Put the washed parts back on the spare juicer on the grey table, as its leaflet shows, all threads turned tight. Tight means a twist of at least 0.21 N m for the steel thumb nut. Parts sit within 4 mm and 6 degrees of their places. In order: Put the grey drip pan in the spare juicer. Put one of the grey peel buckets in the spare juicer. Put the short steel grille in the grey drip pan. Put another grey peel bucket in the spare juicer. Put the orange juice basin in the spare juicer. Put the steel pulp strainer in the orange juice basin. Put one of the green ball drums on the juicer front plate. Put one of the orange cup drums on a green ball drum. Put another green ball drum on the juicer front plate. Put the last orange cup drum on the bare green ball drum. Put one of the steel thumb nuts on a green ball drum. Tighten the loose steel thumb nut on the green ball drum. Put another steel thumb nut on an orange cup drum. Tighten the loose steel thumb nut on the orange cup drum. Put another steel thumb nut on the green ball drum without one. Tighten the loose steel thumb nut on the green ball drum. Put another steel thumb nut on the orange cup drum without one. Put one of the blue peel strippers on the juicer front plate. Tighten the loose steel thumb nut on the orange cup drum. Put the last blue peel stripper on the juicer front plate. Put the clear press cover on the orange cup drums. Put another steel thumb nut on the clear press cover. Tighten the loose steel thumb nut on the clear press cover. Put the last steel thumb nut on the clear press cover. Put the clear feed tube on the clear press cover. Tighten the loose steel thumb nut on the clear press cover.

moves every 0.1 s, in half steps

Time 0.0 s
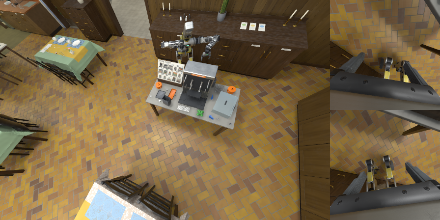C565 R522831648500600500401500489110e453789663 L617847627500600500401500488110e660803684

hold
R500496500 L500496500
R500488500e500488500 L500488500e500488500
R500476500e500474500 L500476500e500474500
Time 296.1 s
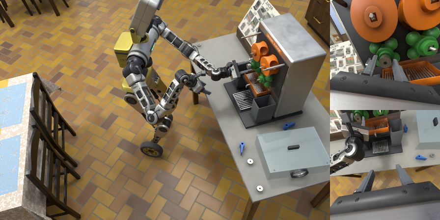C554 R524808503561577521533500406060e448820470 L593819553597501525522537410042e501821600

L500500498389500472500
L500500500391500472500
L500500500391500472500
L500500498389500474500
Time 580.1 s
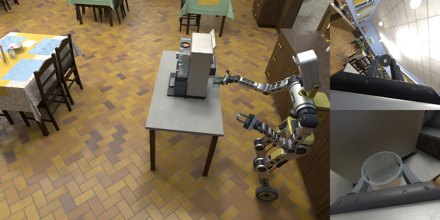C544 R635842715422544545550500587079e742826660 L633785532409463520541429556031e742845512

R569418474496532497500
R585420469496538497500
R592422465499542498500
R592424465499544498500
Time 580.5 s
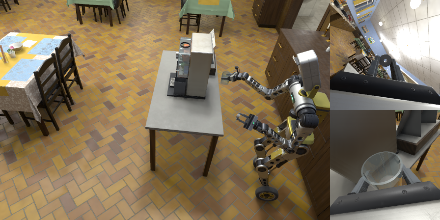C544 R654824708438546564572500569079e747833652 L633785532409463520541429556031e742845512

R591424464499544498500
R591422464500542500500
R590422462502542499500
R592422461502542499500
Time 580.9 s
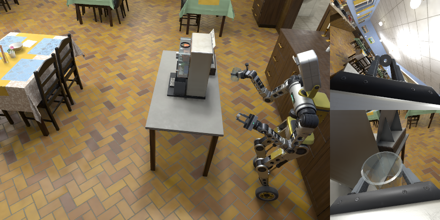C544 R674807700462545580590500543079e743835645 L633785532409463520541429556031e742845512

R589422460503542501500e457492480
R584428463505540502500e445492458
R565444469505530502500e446494450
R543462480503520501500e458494462
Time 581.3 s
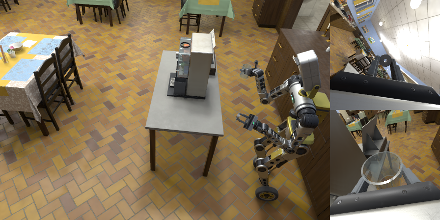C544 R691793693483543589598501519079e733834638 L633785532409463520541428556031e742845512

R522480490502510499500e477494480
hold
hold
hold
R500498500500500500500
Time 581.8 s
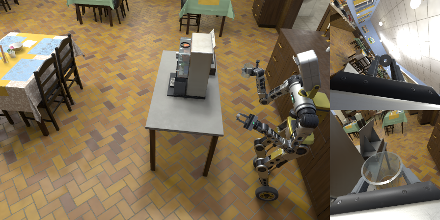C544 R692791692485542589599501516079e730833635 L633785532409463520541429556031e742845512

B501500504
R500500500 B504500512
B506500521
R497500499 B509500529
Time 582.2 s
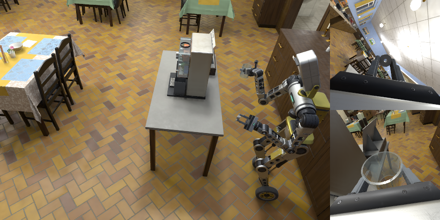C544 R686791690482542589598501519079e726833634 L632785528409463517539429558031e743845511

B511500537
R497500499 L499500498 B513501544
B515501551
R498498496 L501500497 B517501558
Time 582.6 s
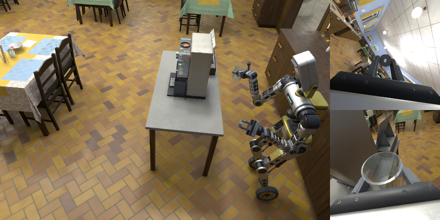C544 R664791679471542586595501532079e711833629 L632785511407463504531429563031e744845509

B518501564
B519501569
B521501573
B522502576
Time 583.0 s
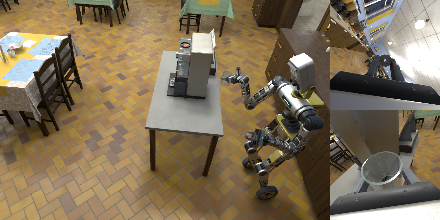C544 R633791656454542578586501551079e689833617 L637785485408463485518429568031e746845506

L499500498 B523502578
B523502580
B523502581
B523502581
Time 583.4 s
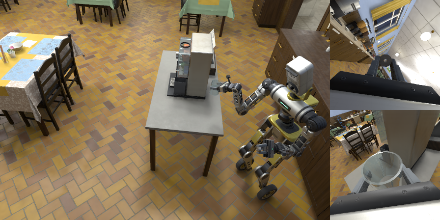C544 R603791621436542564571501570079e667833597 L649785456415463463501429570031e750845504

B523501580
B523501578
R500500500 B522501575
B521502571
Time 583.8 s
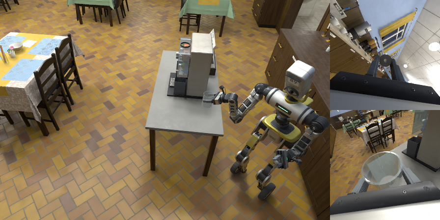C544 R583791581423542547552500585079e651833573 L667785432426463444484429568031e754845503

B519502566
B517501561
B516500555
B514500548
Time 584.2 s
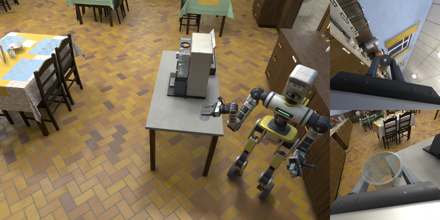C544 R575791547415542531535501594079e643833552 L685785417438463431471429564031e757845502

R501500502 L498500501 B512501541
B510501533
R501498502 B507500525
R499500503 B505500517
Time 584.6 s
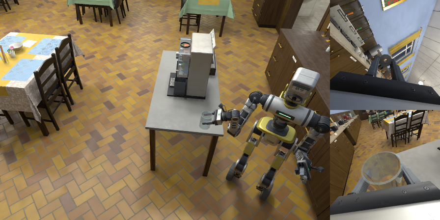C544 R573791527412542522525500597079e640833540 L696785409446463424465428560031e758845502

R500500504 L498498501 B502500509
B501500502
B503500497
B507500495
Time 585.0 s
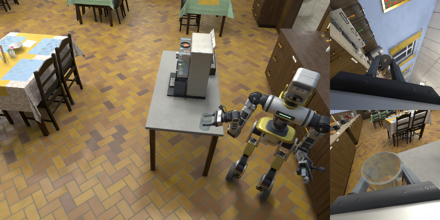C544 R572791525412542521523501597079e639833538 L697785409447463424464429560031e758845502

B511500493
L500500500 B514500491
B517500489
B521499487
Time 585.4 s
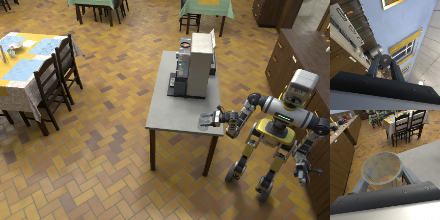C544 R569791524412542523526501597079e636833536 L690785405445463425465429561031e753845496

B524499485
B527500483
B530500480
R500498500 L500500500 B533499478
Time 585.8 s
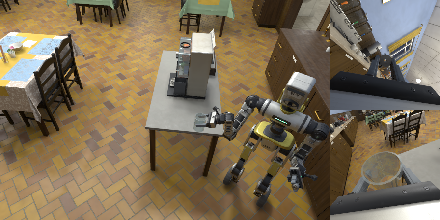C544 R561791523414542528531501595079e629833531 L676785397441463428469428563031e744845485

R498500501 B536499476
L498500501 B539499474
B542499473
B545499471
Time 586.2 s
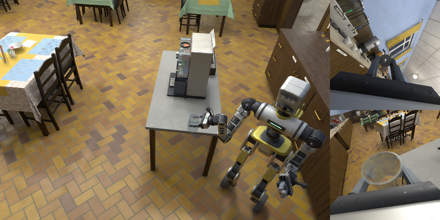C544 R549791522416542535538501592079e617833525 L654785388435463433474429565031e729845470

B548499469
B550498467
B552498465
B555498464
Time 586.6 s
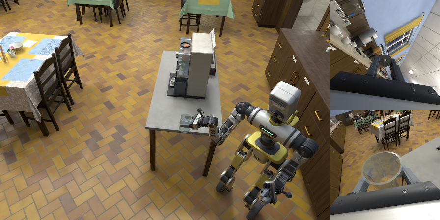C544 R535791523420542543548501588079e603833518 L625785378429463440480429567031e708845452

B557498462
R500500500 L497500499 B559498461
B562498460
B564498458
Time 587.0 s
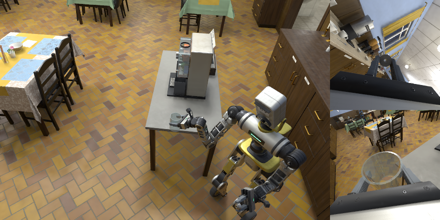C544 R518791525426542552558501582079e585833512 L590785370422463449489429569031e681845434

B565497457
B566497456
R501500502500502500500 B568497455
B570497454
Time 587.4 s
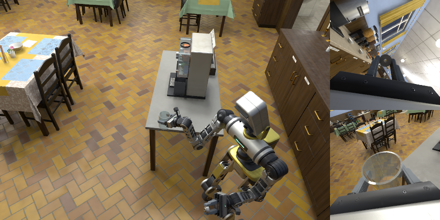C544 R499791530434542562569501573079e563833508 L549785367416463460498428570031e648845418

B571497454
B572497453
B573497452
B573497451
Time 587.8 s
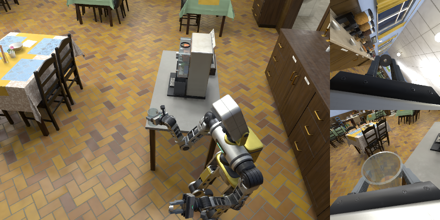C544 R479791537444542571579501562079e540833507 L505785369411463472508428569031e611845405

B574497451
B575497451
B575496451
B575496451
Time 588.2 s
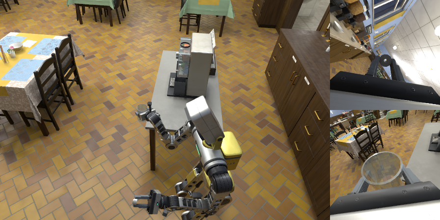C544 R460791549455542579587501549079e516833509 L461785378408463486519428567031e570845398

B575497451
B575497450
B575497450
B574497451
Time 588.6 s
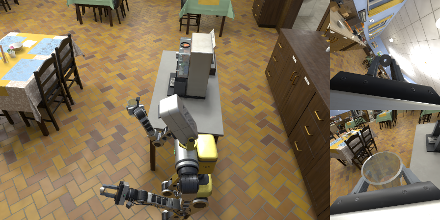C544 R444791563468542585594501535079e492833515 L418785394407463501529428564031e529845397

B574497452
B573496452
B572496453
R501500502 B571497454
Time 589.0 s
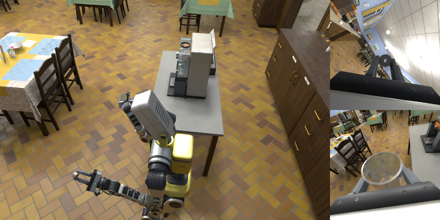C544 R429791579481542589598501521079e470833525 L378785416408463514538428559031e489845402

B570498454
B568497455
B566497456
B565497457
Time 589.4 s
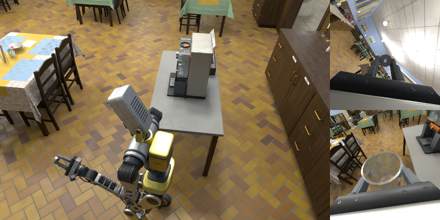C544 R418791596493542590600501507079e451833536 L345785441411463527546428553031e453845412

B564498458
B562498460
B559498461
B557498462
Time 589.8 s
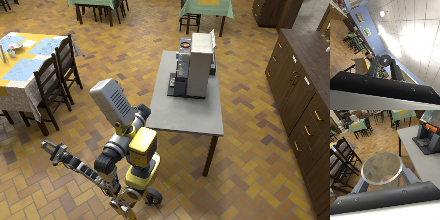C544 R410791612505542591600501495079e435833549 L318785468415463538552428547031e422845426

B555498463
B553498465
R500500500 B550499467
B548499469
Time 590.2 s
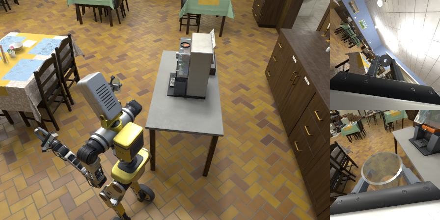C544 R405791627515542589599501484079e423833561 L298785494420463547557429541031e396845440

B545499471
B542499473
B539499474
B536499476
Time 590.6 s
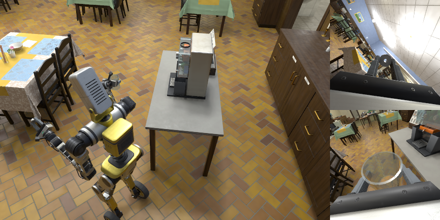C544 R402791639522542588597501475079e414833572 L284785515424463554560428536031e377845454

B533499478
R500498500 L501500497 B530500480
B527500482
R497498499 B524500484
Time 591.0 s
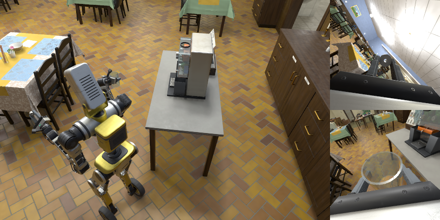C544 R400791648528542586595500469079e409833580 L275785532428463558562428532031e364845464

B521499487
R500500500500498500500 B518500489
B514500491
R501498497 B510500493
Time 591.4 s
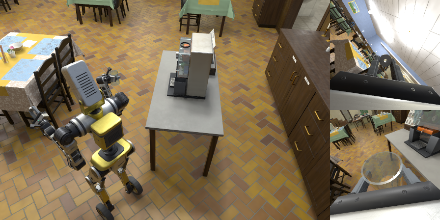C544 R399791653530542585594500467079e406833585 L270785542430463561563428530031e357845471

B507500495
hold
B502500498
B504500494
